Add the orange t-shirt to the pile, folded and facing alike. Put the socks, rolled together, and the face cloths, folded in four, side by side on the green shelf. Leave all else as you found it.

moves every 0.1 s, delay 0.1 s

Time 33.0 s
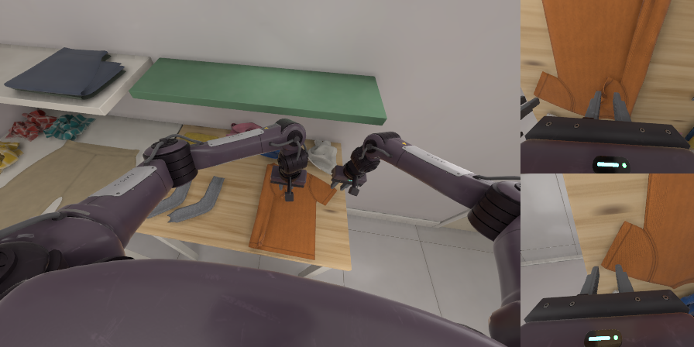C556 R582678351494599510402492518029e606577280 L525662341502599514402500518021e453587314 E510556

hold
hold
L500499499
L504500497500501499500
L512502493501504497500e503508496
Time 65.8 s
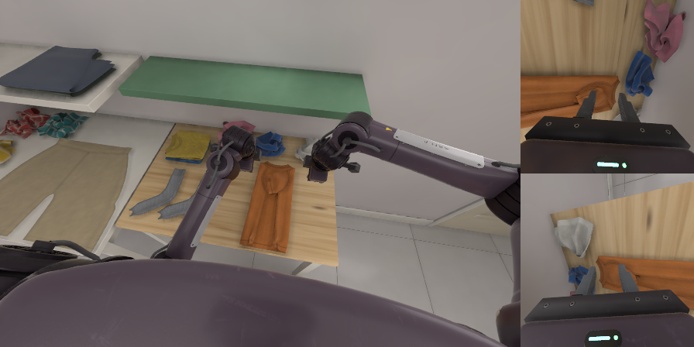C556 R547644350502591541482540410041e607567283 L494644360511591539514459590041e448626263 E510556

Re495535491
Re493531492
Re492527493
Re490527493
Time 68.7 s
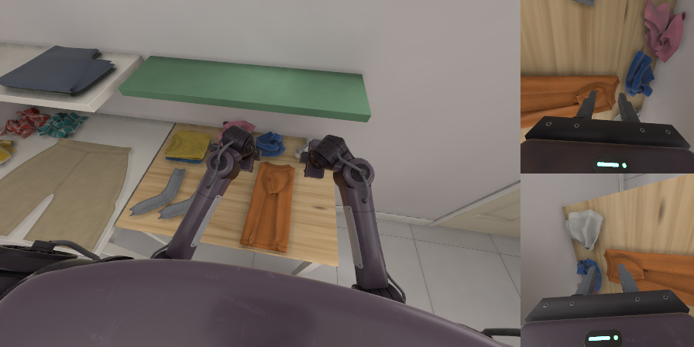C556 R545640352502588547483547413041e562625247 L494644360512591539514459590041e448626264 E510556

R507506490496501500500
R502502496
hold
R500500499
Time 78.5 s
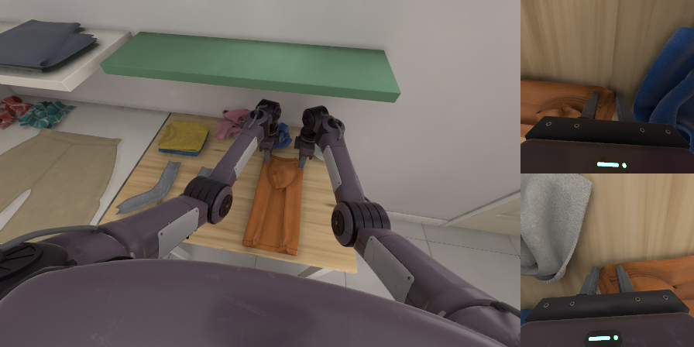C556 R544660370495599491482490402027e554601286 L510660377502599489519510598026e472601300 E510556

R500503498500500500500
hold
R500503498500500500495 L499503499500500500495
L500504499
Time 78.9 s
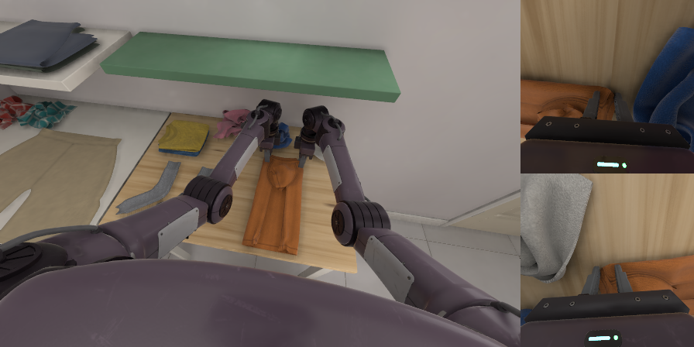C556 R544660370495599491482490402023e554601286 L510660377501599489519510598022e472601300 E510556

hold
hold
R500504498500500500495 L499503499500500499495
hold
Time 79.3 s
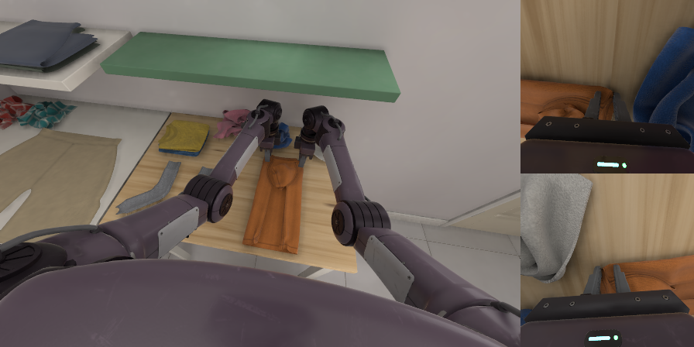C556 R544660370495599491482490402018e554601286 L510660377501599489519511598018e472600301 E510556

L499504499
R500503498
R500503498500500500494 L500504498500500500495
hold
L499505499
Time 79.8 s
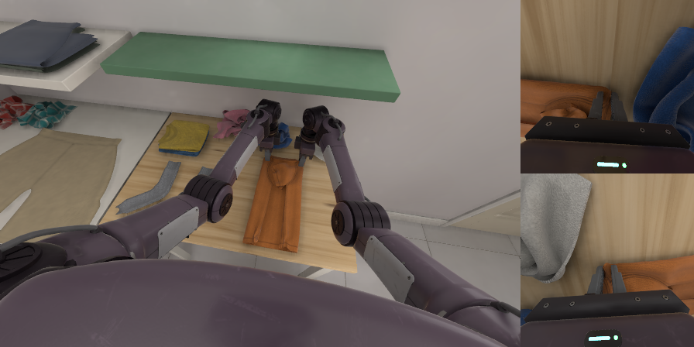C556 R544660370495599491483490402014e554601286 L510660377501599489519511598014e472600301 E510556

hold
R500503499500500500496 L499504499501500500495
R500503499500500500504
hold
R500504498500500500509
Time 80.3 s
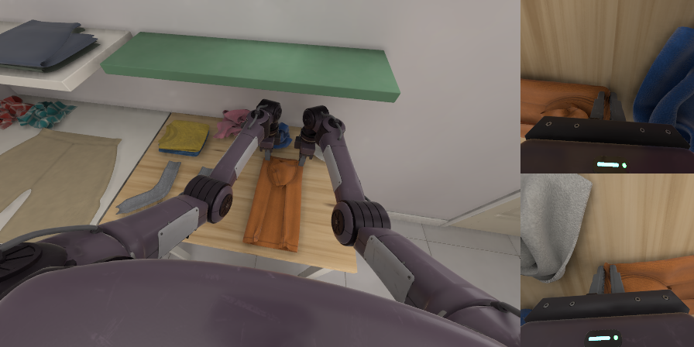C556 R544660370495599490483490402010e554601286 L510660377501599489519510598010e472601301 E510556

R500503498500500500504 L499505499500500500497
hold
hold
hold
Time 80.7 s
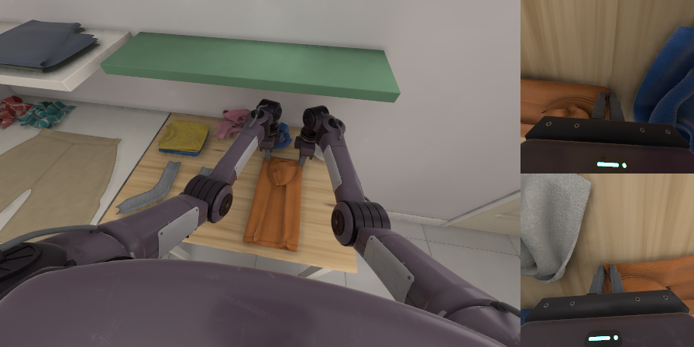C556 R544660370494599491483490402010e554601286 L510660377501599489519510598007e472600301 E510556

L499504499
hold
R499503499500500500490
hold
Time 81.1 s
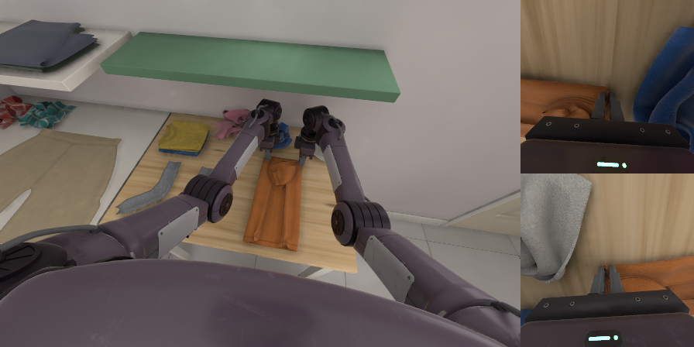C556 R544660370494599490483490402007e554601286 L510660377501599489519510598007e472600301 E510556

R500503498
L499505498
hold
hold
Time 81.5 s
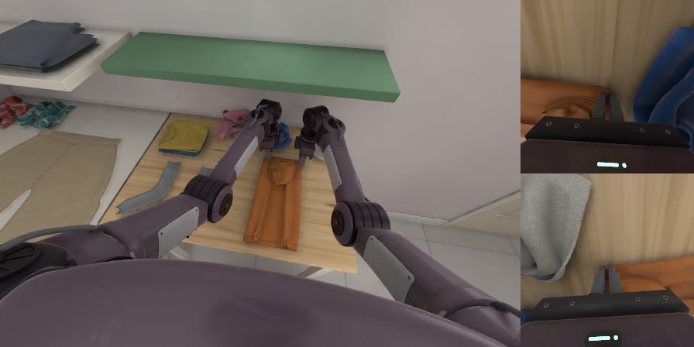C556 R543660370494599491482490402005e553601286 L510660377501599489519510598007e472601300 E510556

hold
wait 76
R500502498502500499500 L499503498502499499500
R500499497505501499500 L499500497505499498500
R500496496507501499500 L498497496507499498500
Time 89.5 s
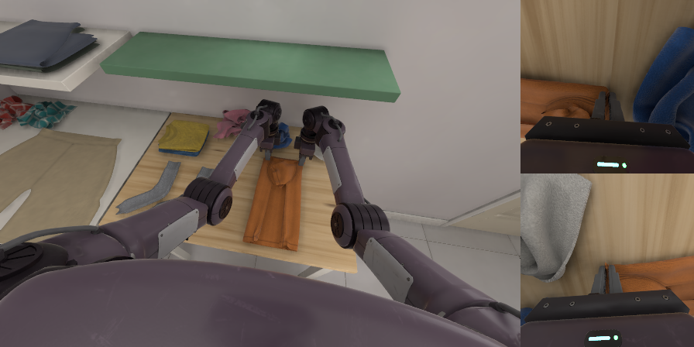C556 R543660369495600493482492402005e553602285 L510660377502600492519508598006e472602299 E510556

R500492494508500499500 L498493494508499498500
R499488492509500500500 L498489492509499497500
R499486491510500500500 L497486490509500497500
R499483490511500499500 L497483489510500497500
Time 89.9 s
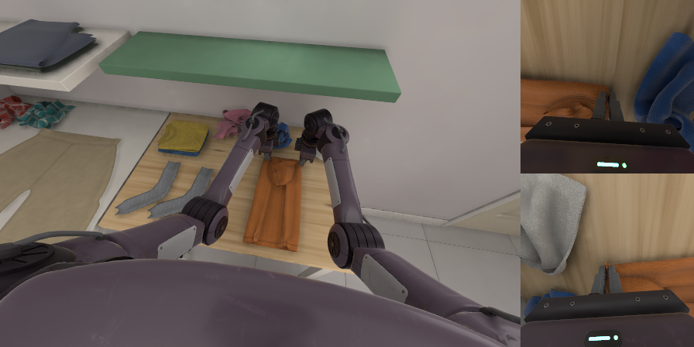C556 R543656367495600506481505402005e552610276 L509656374506600504517495598006e469610291 E510556

R498481489511501499500 L498482489511499497500
R498479487511501498500 L497479487510499497500
R497476486511500498500 L497476485510499497500
R497474484510500498500 L496474483510499498500
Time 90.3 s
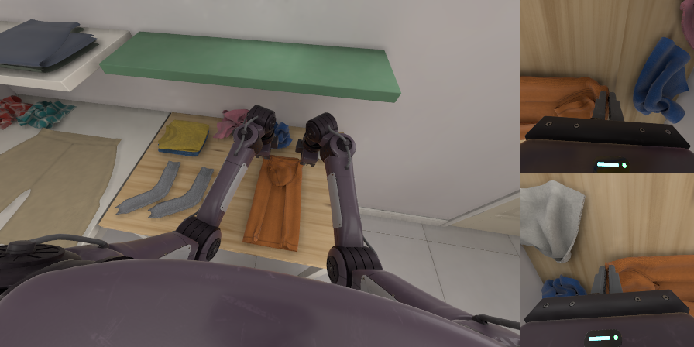C556 R542647362498597523481522404005e552617266 L508647369511597520516479596006e465618281 E510556

R496473482510501498500 L496474482510499499500
R496476481509501498500 L496476481509499499500
R496479481508500499500 L496479481508500499500
R496482482507500499500 L496482482507500499500
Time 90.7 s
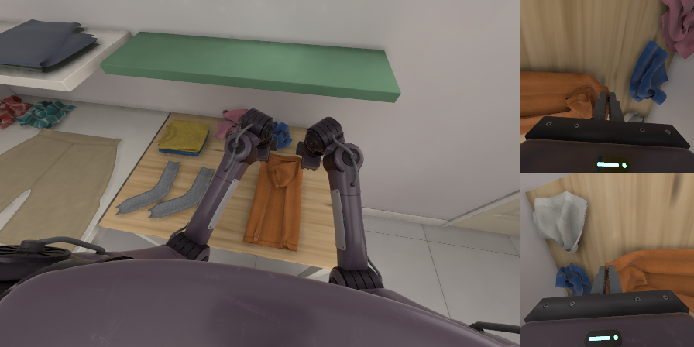C556 R540636355501593537481536409005e552622256 L507636362513593534514464592005e458623273 E510556

R497485482506501499500 L496484483506499499500
R497488484504501499500 L497487484505499499500
R498490487504500499500 L497490487504500499500
R499494493 L498495493
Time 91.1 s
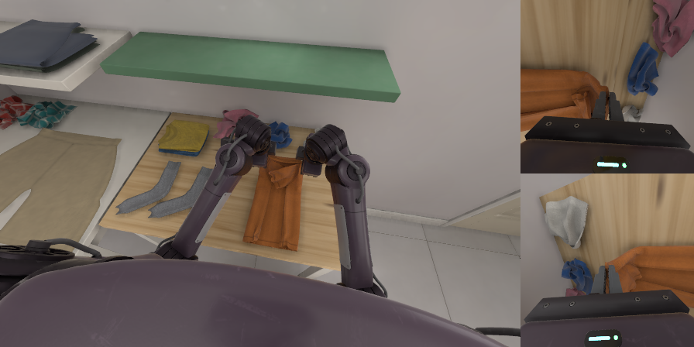C556 R539630348502590544480544412005e554625249 L505630355514589543513456589005e451625269 E510556

R499499497
L500500499
hold
hold
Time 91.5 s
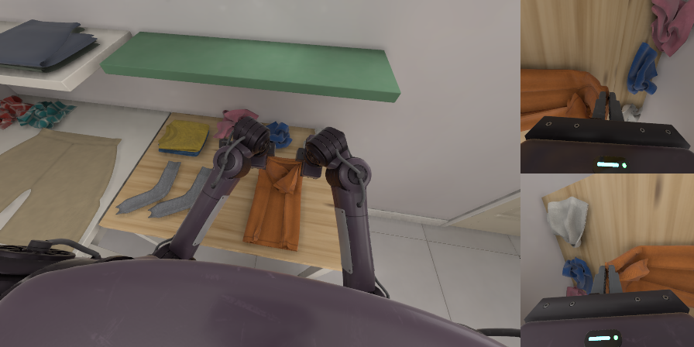C556 R539629346502589546481545413005e555625247 L505629354514589543513455588005e449625267 E510556

hold
B499500500
B491500500
B476500500
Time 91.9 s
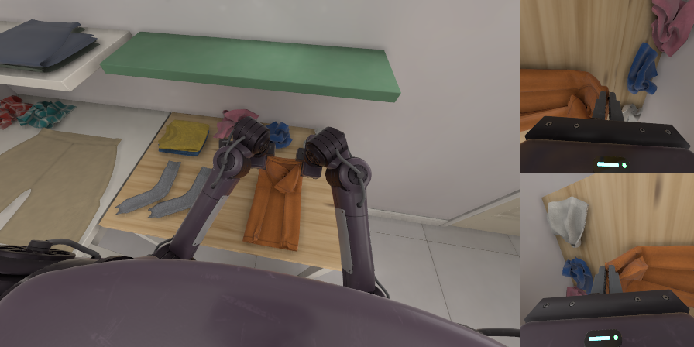C556 R539629346502589546481545413005e555625247 L505629353514589543513455588005e449625267 E510556

R500497496 B461500500
B451500500
B449500500
L500500500 B453500499
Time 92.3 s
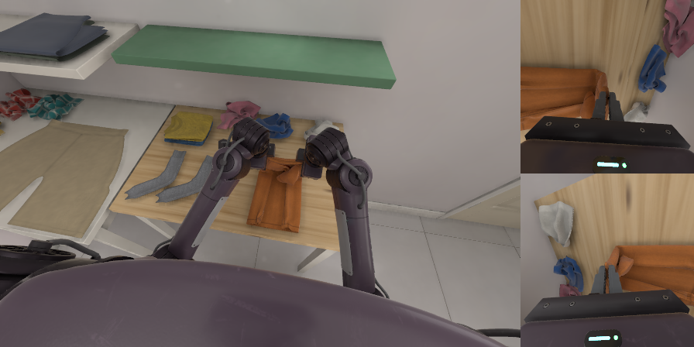C556 R539629346502589546481546413005e555625250 L505629353515589543513455588005e450625270 E510556

B464500499
B480500500
hold
hold
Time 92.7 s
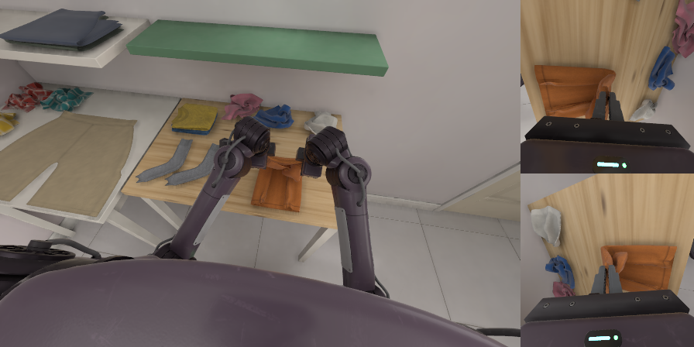C556 R539629348502589546481546413005e555625250 L505629355514589544513455588005e450625270 E510556

hold
hold
hold
hold
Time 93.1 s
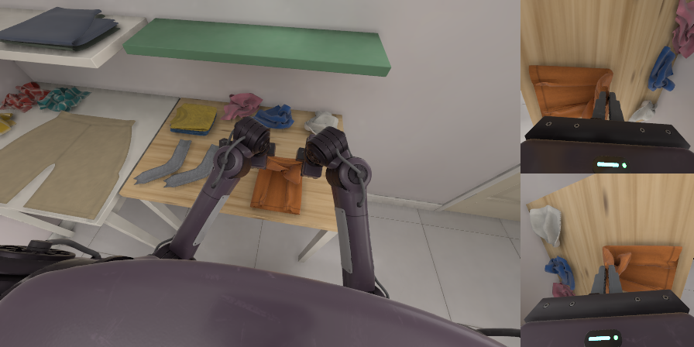C556 R539629346502589545481545413005e554625247 L505629353514589543513455588005e450625267 E510556

hold
hold
hold
hold
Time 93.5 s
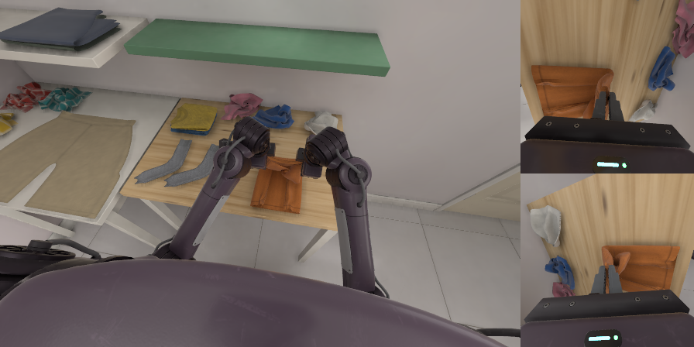C556 R539629347502589546481545413005e555625247 L505629354514589543513455588005e450625267 E510556

R498502495501500500500 L498502495501500500500
R496505492502500500500 L496505491502500500500
R495508489503500499500 L495508489503500500500
R495510488503500499500 L495509489503500500500
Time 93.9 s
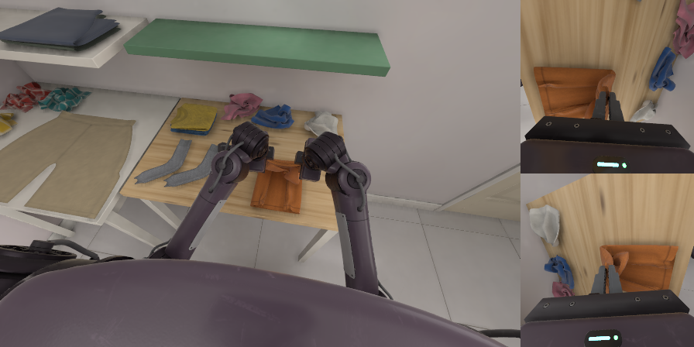C556 R538631345503588547481547414005e557626246 L504631352515588545513453588005e447626265 E510556

R495511488503500500500 L494511488503500499500
R495513487503500500500 L495513487504500499500
R496513486504500499500 L495514486504499500500
R496514486504500499500 L495514485504499500500
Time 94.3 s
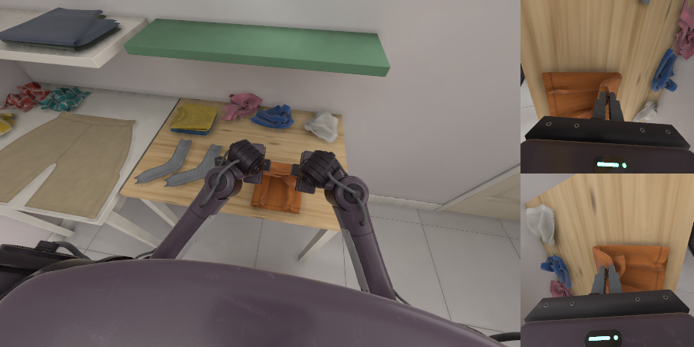C556 R535636339504586552481551416005e567626240 L502636347515585550512449585005e437626260 E510556

R497516486504500500500 L497515485504500499500
R497516486504500500500 L498516486504500499500
R497516486505500499500 L498517486504500499500
R498516486505500499500 L498516486504500499500
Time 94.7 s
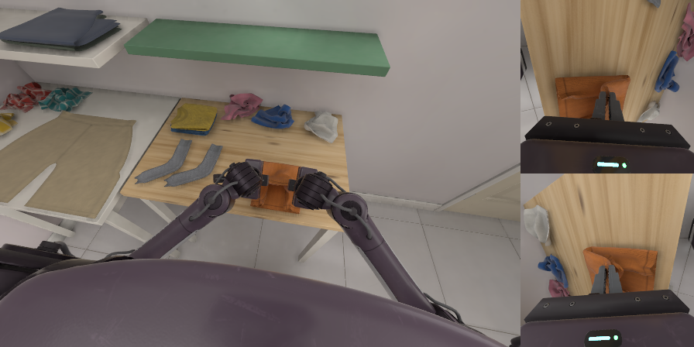C556 R534643334505582557481557420005e585622237 L500644341516582555511443582005e422622260 E510556

R499515486504500500500 L499514485504500499500
R498514486503500500500 L499513485504500499500
R498512486503500499500 L498512486503500500500
R498510487503500499500 L499510487503500500500
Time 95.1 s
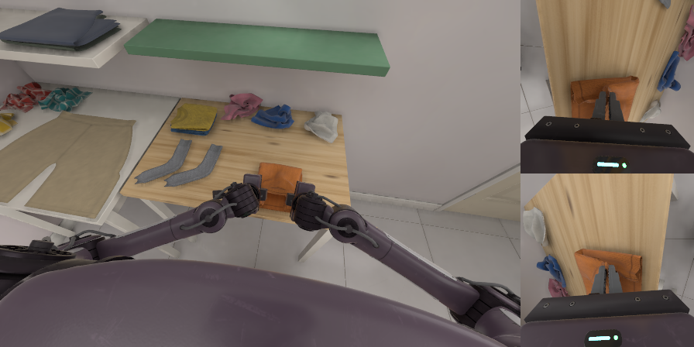C556 R533650328506578562482562423005e605609245 L500650334517578560510438578006e407613270 E510556

R498508488502500500500 L500508488502500499500
R499507489502500500500 L499507489502500499500
R500504493 L499504492501500500500
L500501497
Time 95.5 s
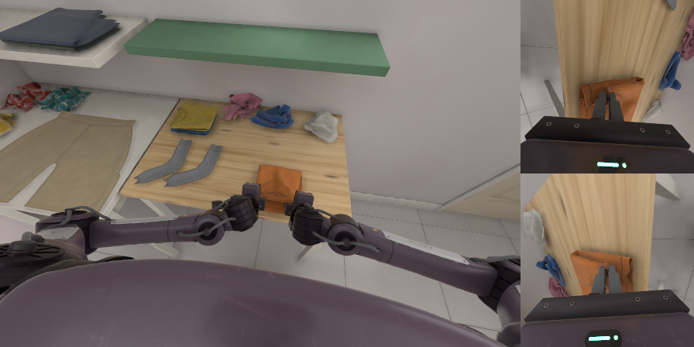C556 R533653323506576565482565426005e612598255 L499654330517576563509436576006e402604281 E510556

R500501498
hold
hold
hold
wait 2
